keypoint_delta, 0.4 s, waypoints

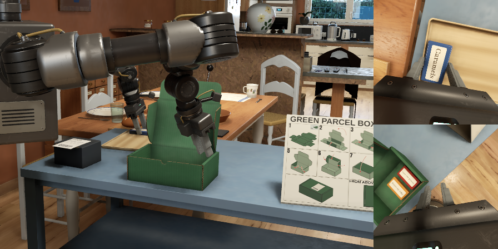R 58 375 1344, 33 91 26, 62 0 -78, 26. L -182 489 2076, 28 96 5, -28 13 -95, 56. Base. Camera 1314, 0 22 98, 100 -2 0

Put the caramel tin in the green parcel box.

R500500500 L502410449512497519489503491 B500500500
